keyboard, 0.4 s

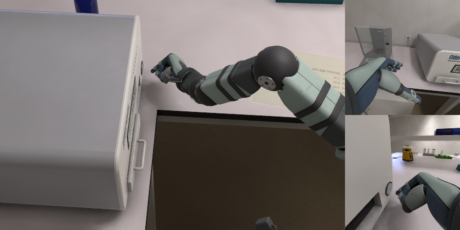R -47 1216 992, -75 63 21, 16 -14 98, 0, tips 17 37 68, 15 39 104, 5 36 63, -9 34 55. L 49 1049 426, -31 61 73, 93 2 37, 81, tips 13 10 103, 18 -89 104, 3 -89 105, -11 -90 102. Camera 1284, 0 82 57, 100 0 0

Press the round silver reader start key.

R> a8 f3 w13 index 0 -2 0
